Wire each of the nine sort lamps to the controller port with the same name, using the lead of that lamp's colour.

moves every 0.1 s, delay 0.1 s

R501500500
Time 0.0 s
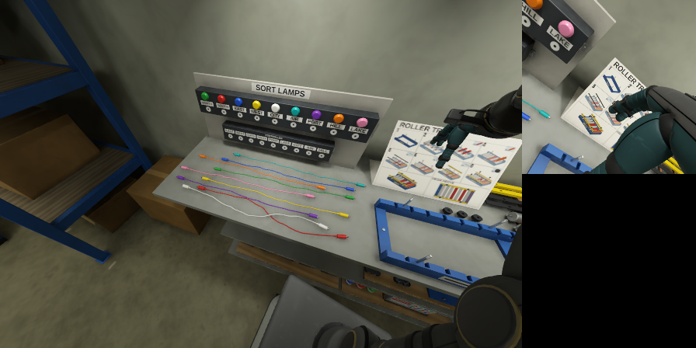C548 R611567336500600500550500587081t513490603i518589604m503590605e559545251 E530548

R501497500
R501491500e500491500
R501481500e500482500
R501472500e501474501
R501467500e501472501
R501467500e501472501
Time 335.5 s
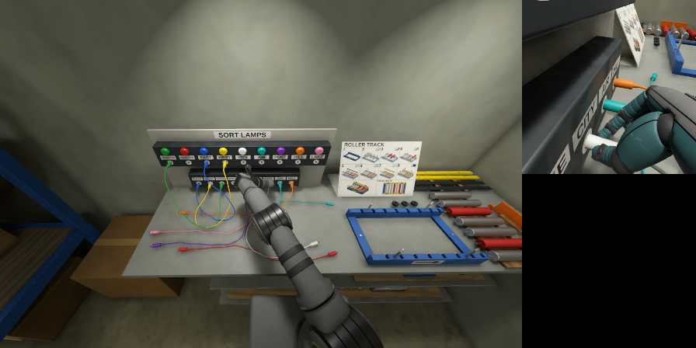C541 R512659417505577564600500492001t510530603i513549606m505538552e510597319 E500542

R501501501i500501500
R501501500t500498500i499501500
Rt500498500i500501499
Rt500497500i500502499
R501500499t501491500i500508499m500500502
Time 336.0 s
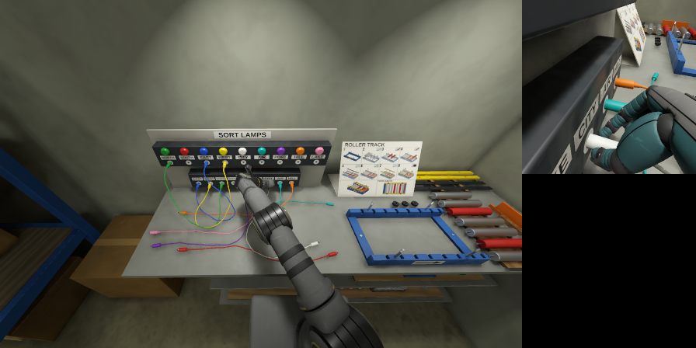C541 R512659417504576564600501492005t510527603i513553606m505538552e510596318 E500542

Rt502492501i500509500m500499506
Ri500505500m500500505
Rm500500505
R501496496m500500505
R500489490t501500500e494483491
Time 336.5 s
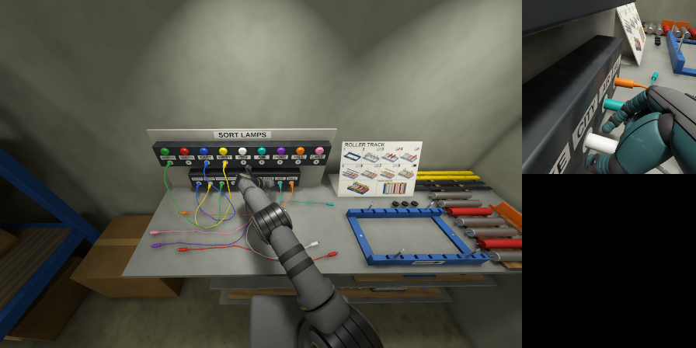C541 R512659416504576564600501492018t512519604i513560605m505537558e510596318 E500542

R499480482
R500474475500499500500m500500501
R504472472499498499500
R510475472497496497500
R518481475494493494500
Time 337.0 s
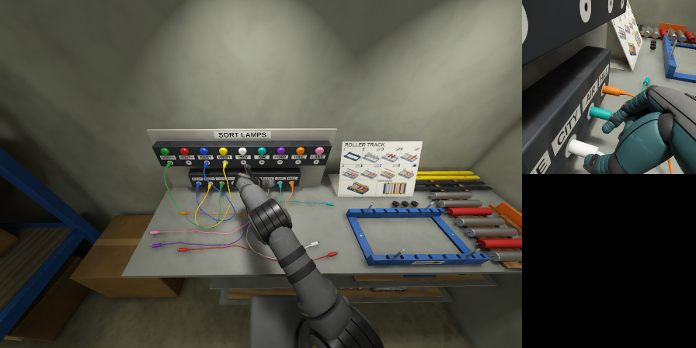C541 R512651409504576564600500494017t513519604i513560605m505537562e508581310 E500542

R526488479491489490500
R533493482489486487500
R537496483488484486500
R540497484488483485500e509479487
R540498484488483485500
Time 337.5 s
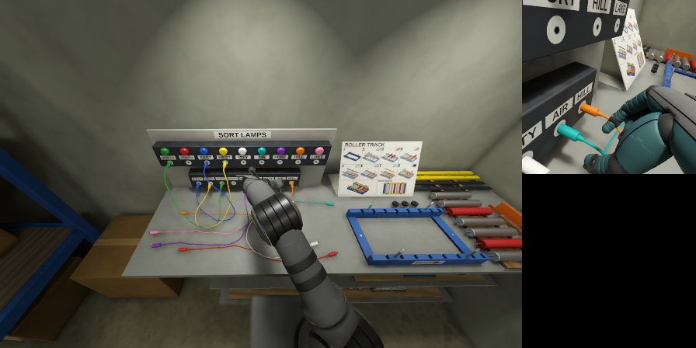C541 R523647400506583555598486511017t513519604i513560605m505537562e512570304 E500542

R540498485488483485500
R540499485488483485500
R540499484488483485500
R540499484487483485500
R540499484487483485500
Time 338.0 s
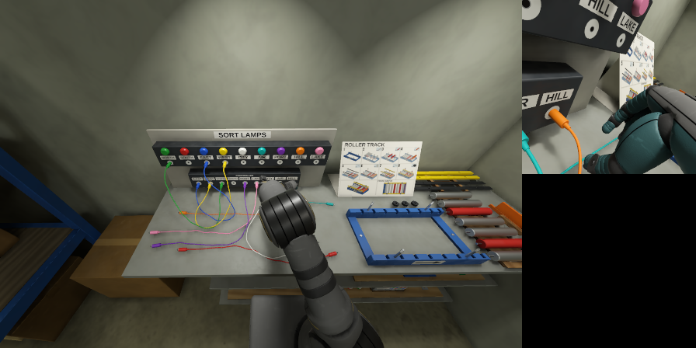C541 R537647394511589544589471535017t513519604i513560605m505537562e515565301 E500542

R540499485487483485500
R540500485488482485500
R540500484488482485500e506492493
R539499484488482485500
R539499484488483485500
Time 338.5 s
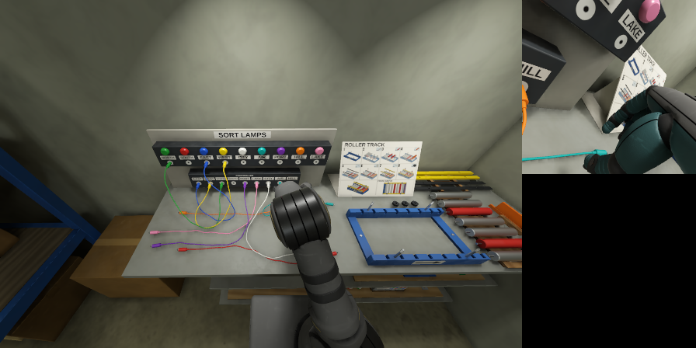C541 R553646388521592533570463561017t513519604i513560605m505537562e519560298 E500542

R539499484488483485500
R539500485488483485500
R540500485487483485500
R539500485487483485500
R539500485488483485500
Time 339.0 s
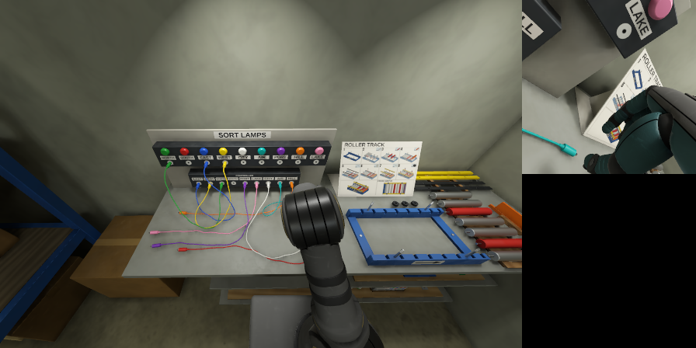C541 R571646381535591523543463583017t513519604i513560605m505537562e526557296 E500542

R539500486488482485500
R539500486488482485500
R539500487488482485500
R539500486488482485500
R539500485488482484500
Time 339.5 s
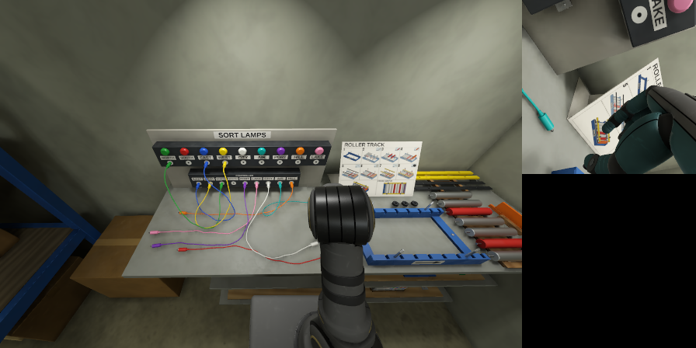C541 R585646376547586518517471594017t513519604i513560605m505537562e534555296 E500542

R539500484487482484500
R539500484487482485500
R538500483488483485500
R537501482488483486500
R532501483490485487500
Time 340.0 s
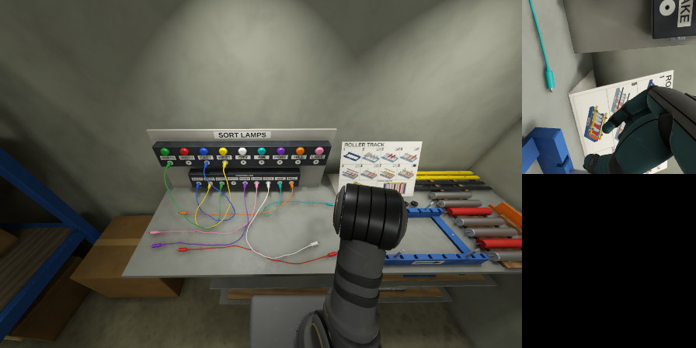C541 R602646369562577518486488598017t513519604i513560605m505537562e546553294 E500542

R525500486492489490500
R517500491495493494500
R509500495497496497500
hold
hold
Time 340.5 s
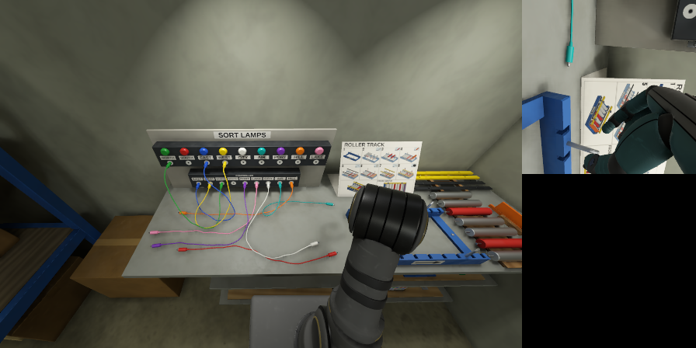C541 R611646364567571519473500596017t513519604i513560605m505537562e550553293 E500542

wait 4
R500500501
hold
hold
B500504500
R500499501 B498515500
B496530500
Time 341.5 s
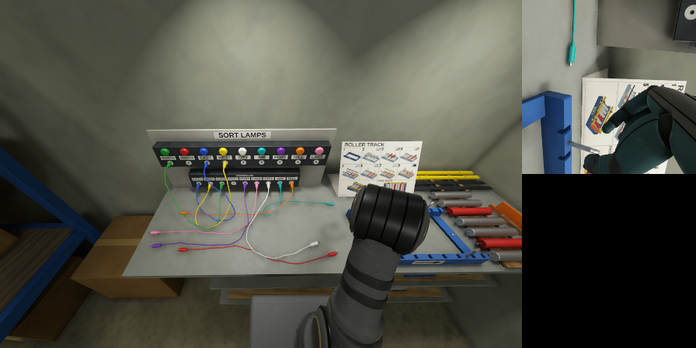C541 R610646364567571520472500596017t513519604i513560605m505537562e550553293 E500542

R496498500 B493544500
B492553500
B492557500
B492555499
B493549499
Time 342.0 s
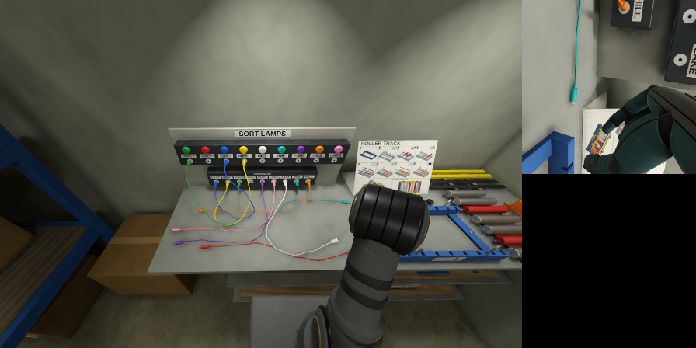C541 R611646364567571520472500596017t513519604i513560605m505537562e553553294 E500542

B495538500
B497523500
R503501501500500500500
hold
hold
